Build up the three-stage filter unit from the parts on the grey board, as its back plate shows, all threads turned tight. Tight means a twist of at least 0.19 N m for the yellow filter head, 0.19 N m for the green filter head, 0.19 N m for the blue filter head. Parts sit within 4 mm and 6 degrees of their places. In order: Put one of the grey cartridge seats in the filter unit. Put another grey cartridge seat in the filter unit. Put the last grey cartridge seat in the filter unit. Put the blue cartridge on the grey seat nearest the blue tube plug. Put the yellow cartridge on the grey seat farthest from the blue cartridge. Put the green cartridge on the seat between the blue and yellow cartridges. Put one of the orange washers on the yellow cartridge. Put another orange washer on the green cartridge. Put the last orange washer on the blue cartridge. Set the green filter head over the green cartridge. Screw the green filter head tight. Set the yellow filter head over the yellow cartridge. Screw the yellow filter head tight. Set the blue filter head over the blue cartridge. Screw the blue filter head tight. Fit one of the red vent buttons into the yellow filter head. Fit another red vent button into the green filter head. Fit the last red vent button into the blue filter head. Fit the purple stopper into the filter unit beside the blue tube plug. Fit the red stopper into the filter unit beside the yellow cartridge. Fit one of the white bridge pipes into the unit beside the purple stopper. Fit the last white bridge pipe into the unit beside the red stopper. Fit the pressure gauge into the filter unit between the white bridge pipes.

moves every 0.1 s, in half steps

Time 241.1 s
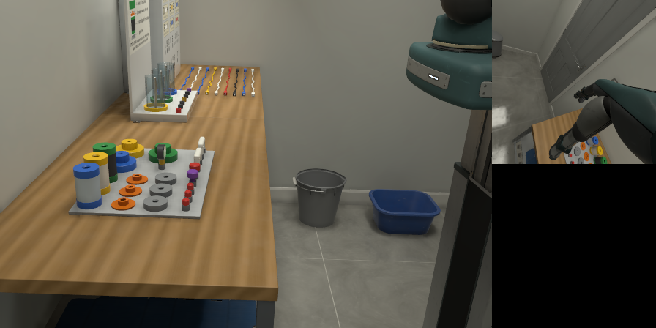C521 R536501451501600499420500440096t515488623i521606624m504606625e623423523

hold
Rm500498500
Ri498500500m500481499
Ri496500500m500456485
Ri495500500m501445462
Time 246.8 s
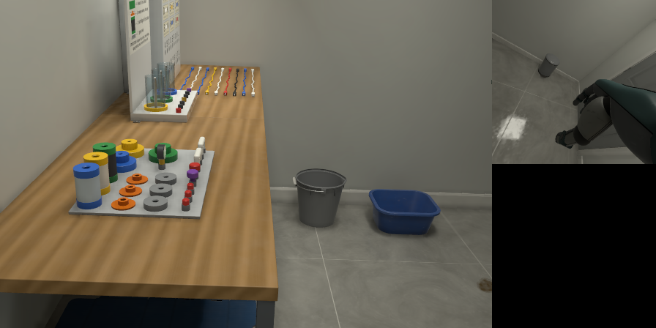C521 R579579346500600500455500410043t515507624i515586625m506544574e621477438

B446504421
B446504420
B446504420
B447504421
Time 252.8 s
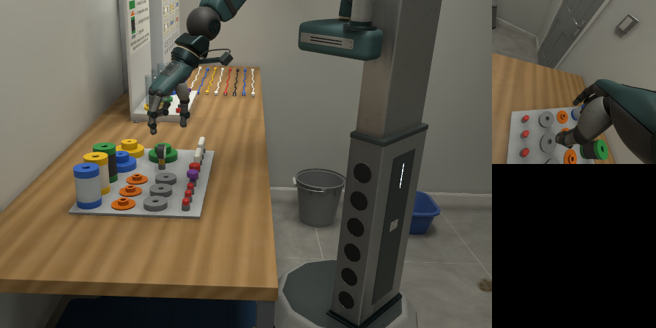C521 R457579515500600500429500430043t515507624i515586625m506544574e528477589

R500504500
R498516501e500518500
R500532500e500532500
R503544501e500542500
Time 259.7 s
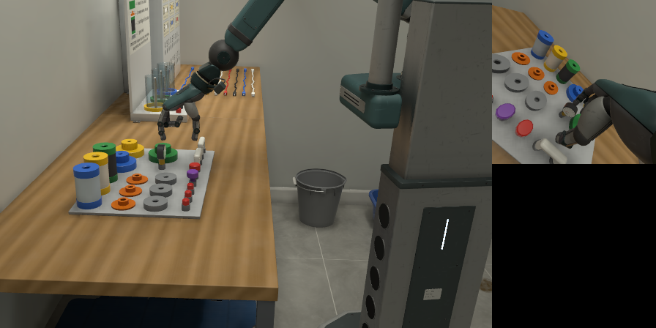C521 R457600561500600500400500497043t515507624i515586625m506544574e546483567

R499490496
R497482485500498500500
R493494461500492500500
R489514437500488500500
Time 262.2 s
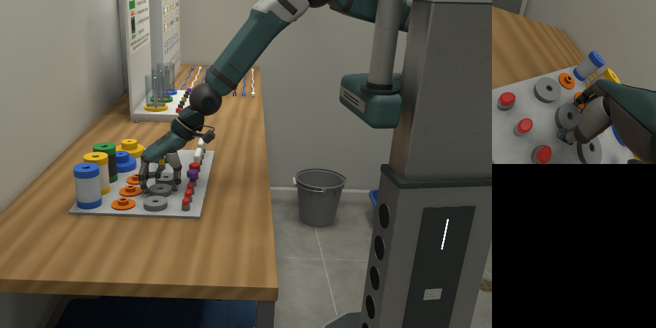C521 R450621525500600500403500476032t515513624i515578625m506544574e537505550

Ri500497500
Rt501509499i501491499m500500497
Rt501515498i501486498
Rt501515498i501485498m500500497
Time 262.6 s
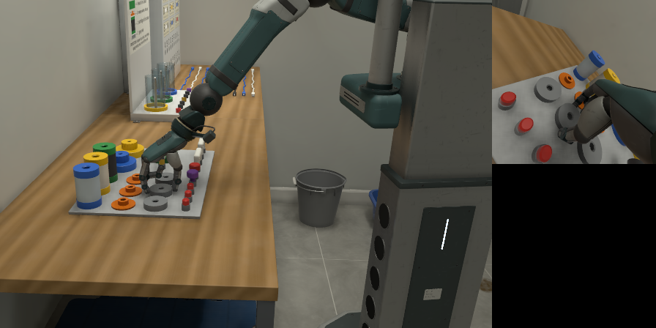C521 R450621525500600500403500476030t515515624i515577625m506544572e537505550

Rt501517498i502483497m500500497
R500496500m500500497
R500480500m500500497
R499458503m500500497
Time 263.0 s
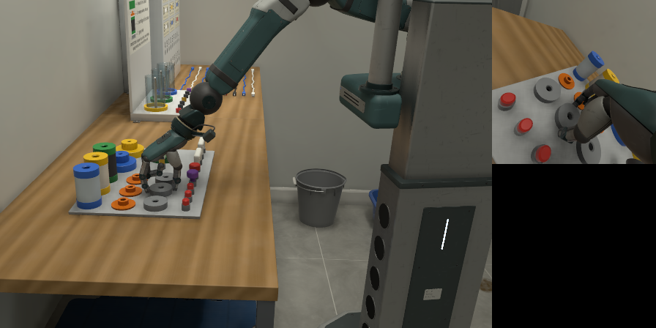C521 R450619525500600500403500476030t515515624i515577625m506544569e537504550

R496434519500504500500
R491420543500508500500m500500497
R480426574500512500500
R475440597500516500500m500500497
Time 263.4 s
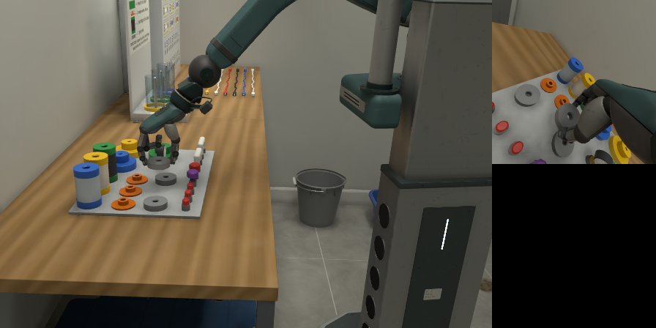C521 R448604534500600500402500481030t515515624i515577625m506544565e541494556

R470450612500520500500
R471452617500520500500
R471452617500520500500m500501499
R471452617500518500500
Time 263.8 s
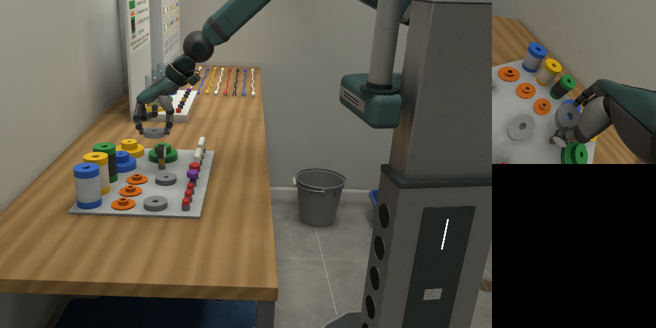C521 R441593558500600500400500496030t515515624i515577625m506544563e542490566

R472454614500518500500
R474458607500516500500
R478464592500514500500
R483470575500510500500
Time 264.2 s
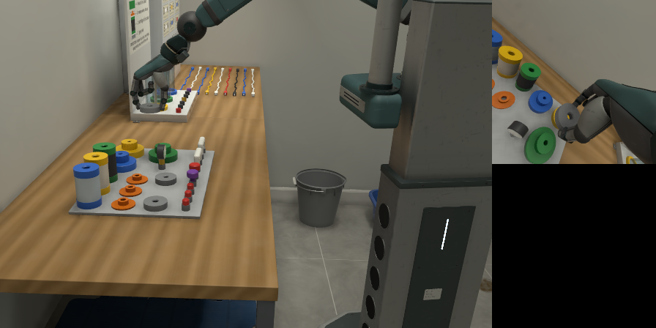C521 R436584580500600499400500509030t515515624i515577625m506545563e542490575

R489478554501506502500
R492486534501504502500
R498494518
R499498506
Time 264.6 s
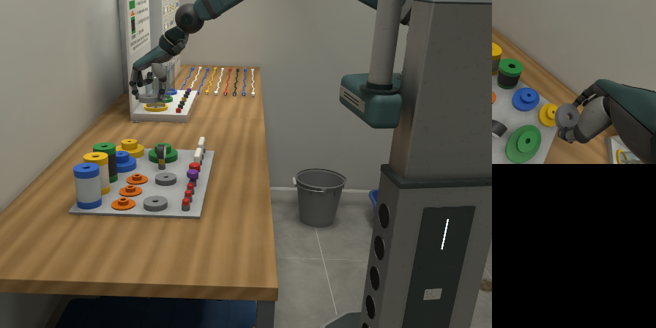C521 R434581589500600500401500513030t515515624i515577625m506545563e542490579

hold
hold
hold
B504500500
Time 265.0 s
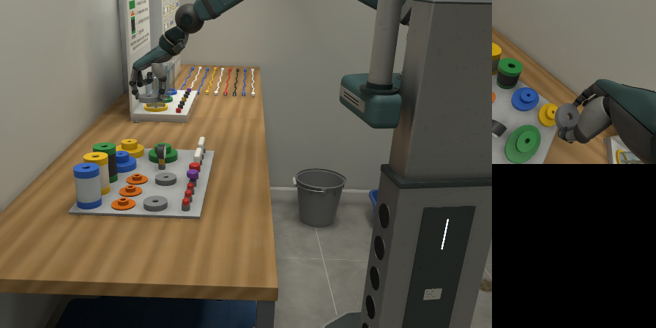C521 R434581589499600500401499512030t515515624i515577625m506545563e542490579

B511500499
B519500497
B526500496
B533500495
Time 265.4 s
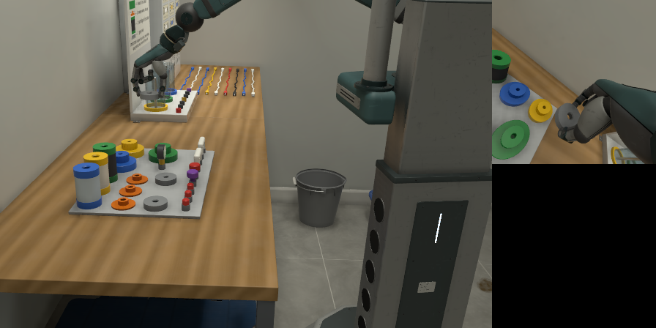C521 R433581599499600500401499513030t515515624i515577625m506545563e541490587

B540500494
B546500493
B551500492
B556499492
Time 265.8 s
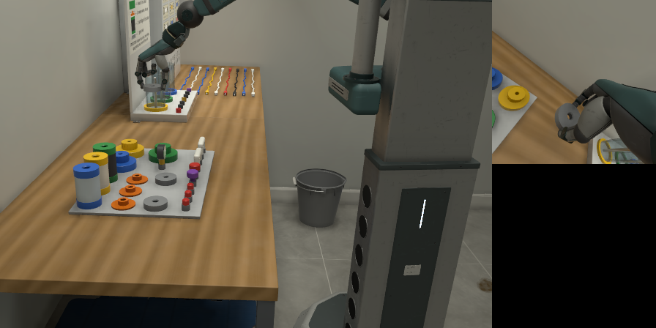C521 R431581624499600500401499515030t515515624i515577625m506545563e539490608

B561499491
B565500492
B568500492
B569499490
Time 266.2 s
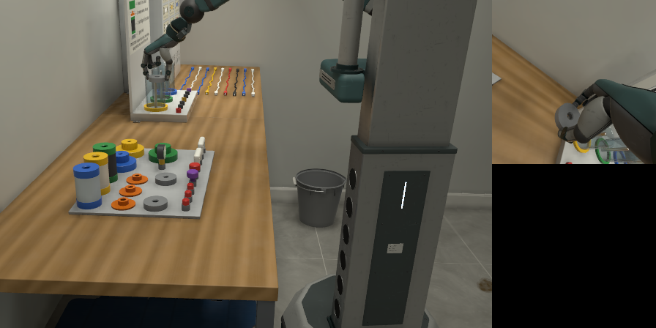C521 R430581658499600500402499518030t515515624i515577625m506545563e538490638

B570499489
B571499491
B571499491
B569499491
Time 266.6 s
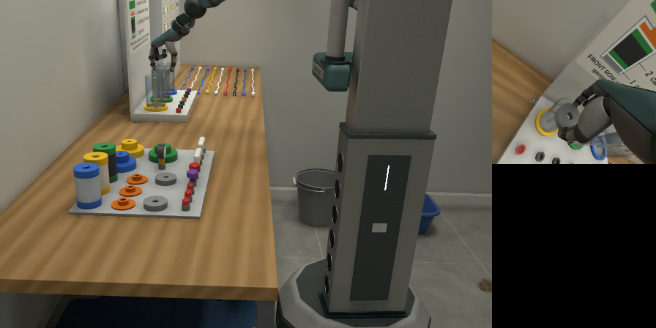C521 R429581695499600500402499521030t515515624i515577625m506545563e536490671

B566499492
B563500492
B560500492
B556499491
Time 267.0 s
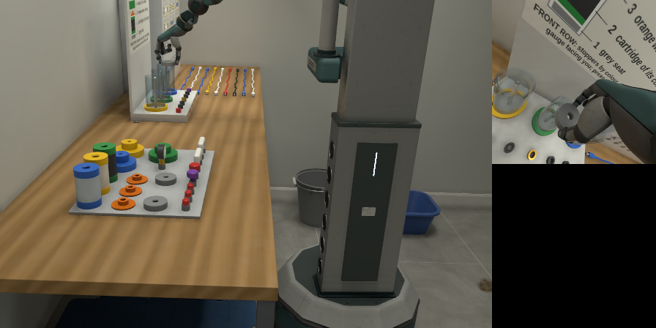C521 R430581727500600500403499524030t515515624i515577625m506545563e536490701

B551499492
B545500495
B538500497
B531500495
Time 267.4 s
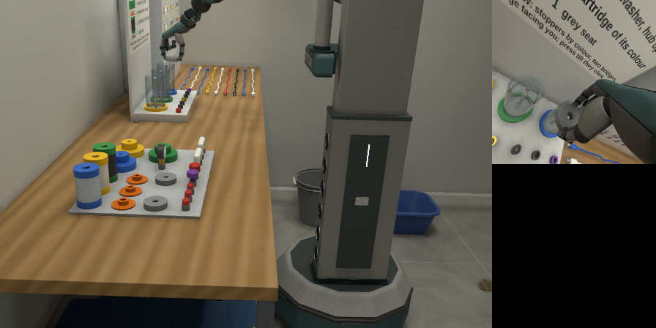C521 R430581748500600500403499525030t515515624i515577625m506545563e537490722

B524500496
B516500497
B509500498
hold
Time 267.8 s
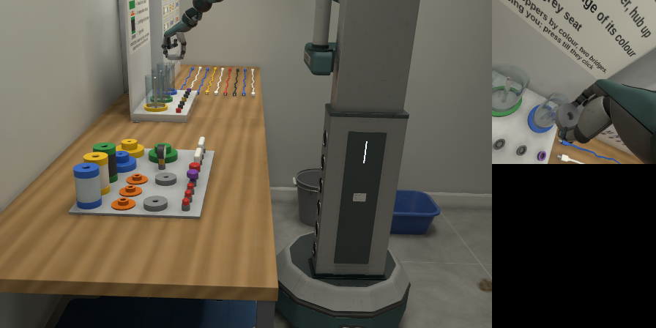C521 R431581756499600500403499526030t515515624i515577625m506545563e537490731

hold
hold
hold
hold
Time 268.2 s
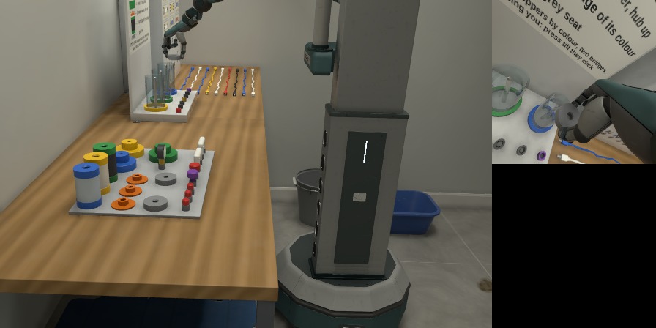C521 R431581756499600500403499526030t515515624i515577625m506545563e537490731

R496490498
R489482495
R476492490499498498500
R464510486499496498500
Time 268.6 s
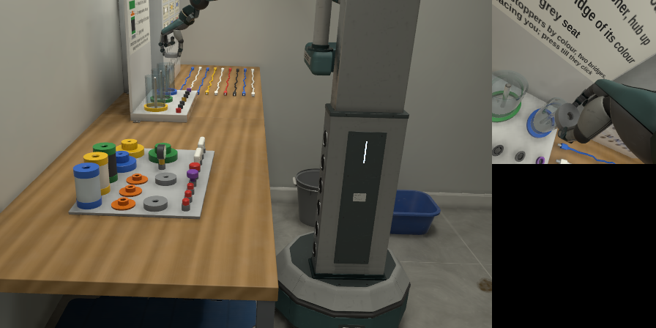C521 R427579754500600500403500525030t515515624i515577625m506545563e536492731

R466524489500496500500
R478528493
R489524495
R496518498t501513498i501488498
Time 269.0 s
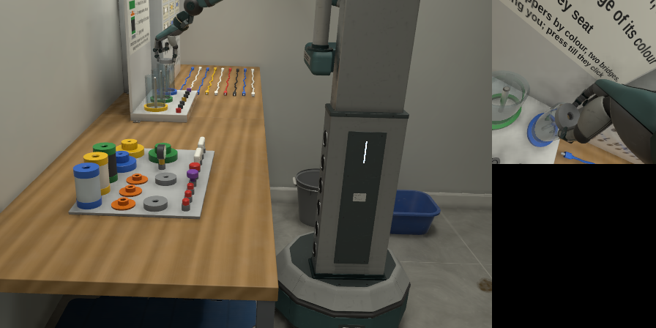C521 R423585753500600500403500524030t515515624i515577625m506545563e532500730

R497508499t500504500i500496500
R500502500t500499500i500501500
Rt500497500i500503500
Rt500495500i500505500
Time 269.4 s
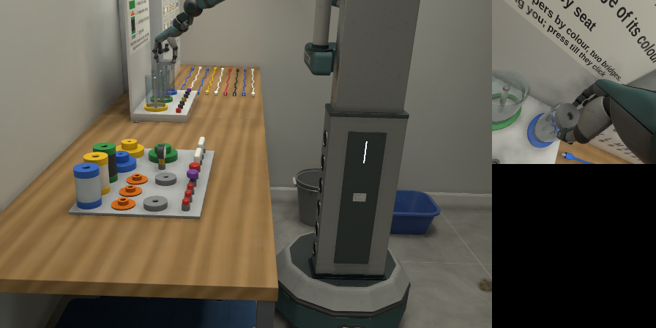C521 R422585753500600500403500524034t515513624i515579625m506545563e531501730

Rt500494500i500507500m500499505
Rt500496500i500505500m500499506
Rm500500506
Rm500500506
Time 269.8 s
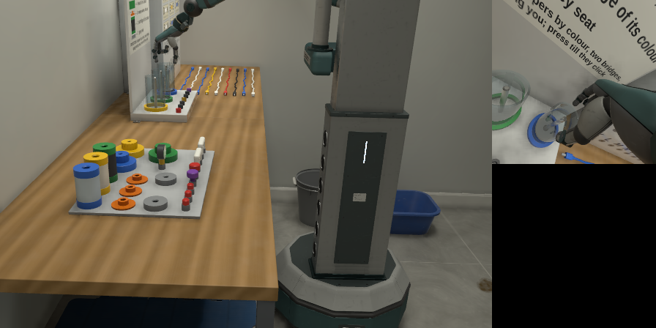C521 R422585753500600500403500524041t515508624i515585626m506544569e531501730

Rt500501500m500500505
Rt500501500m500500504
Rm500500502
hold
R500496500
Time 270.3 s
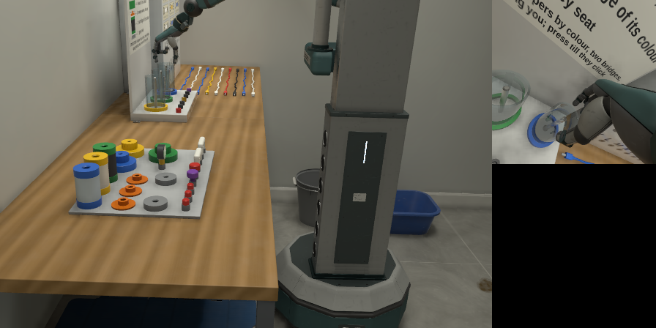C521 R422585753500600500403500524040t515509624i515585626m506544574e531501730

R500480500
R503464493500498500500t500498500i500502500
R507470468500494500500
R512484443500492500500
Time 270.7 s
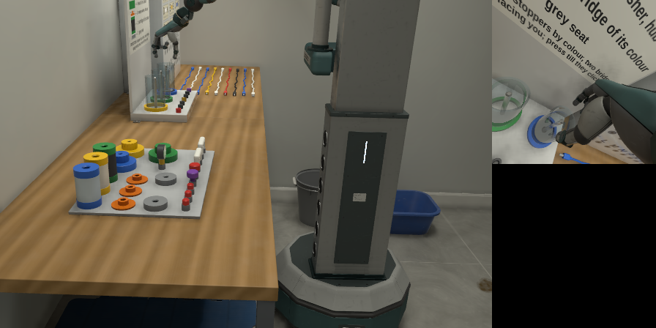C521 R423580750500600500402500522042t515508624i515586626m506544574e533497729

R516498431500490500500
R517506433500490500500
R511508446500492500500
R508506463500494500500
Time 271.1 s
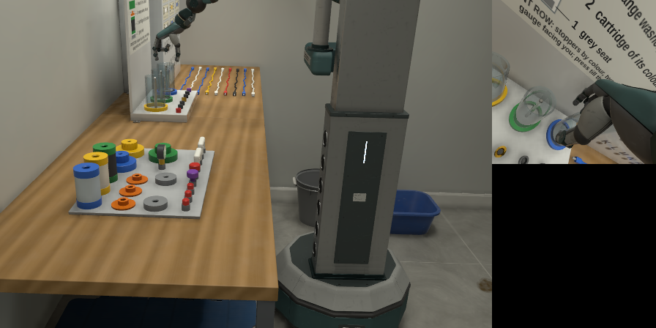C521 R426581737500600500401500515043t515507624i515587626m506544574e535491723

R504502481
R503500493
hold
hold
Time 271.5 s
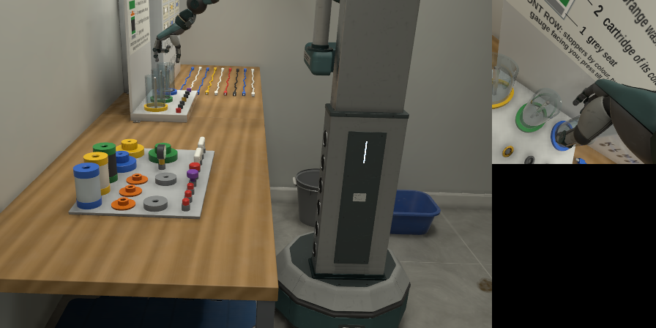C521 R427581734500600500401500514043t515507624i515587626m506544574e535491722

B499500501
B494500506
B484500515
B473499527
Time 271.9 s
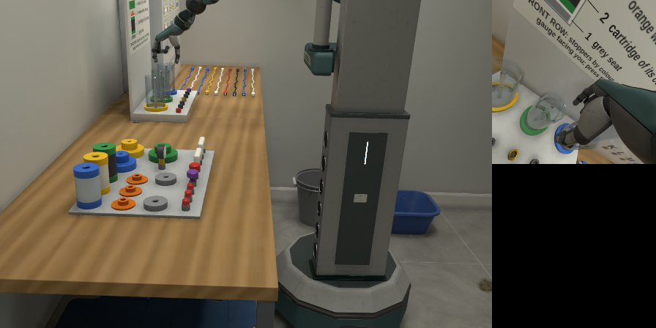C521 R426581728500600500401500512043t515507624i515587626m506544574e535491718

R499498491 B462499537
B453498545
B446497552
B440497558
